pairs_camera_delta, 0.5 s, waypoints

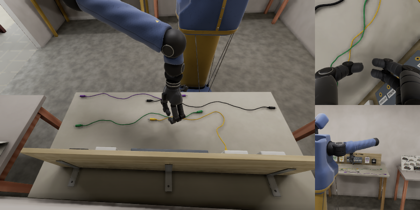R 65 60 714, 0 79 61, 47 54 -70, 19, tips 0 -21 159, 15 20 160, -15 19 160. Camera 1570, -6 -56 -83

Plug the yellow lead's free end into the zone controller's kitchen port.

position x=-87 y=-20 z=+29 rotation rx=+15.8 ry=+9.8 rz=+18.0 grip=+1 thumb thumb_x=+0 thumb_y=+0 thumb_z=+0 index index_x=+0 index_y=+0 index_z=+1 middle middle_x=+0 middle_y=+0 middle_z=+0
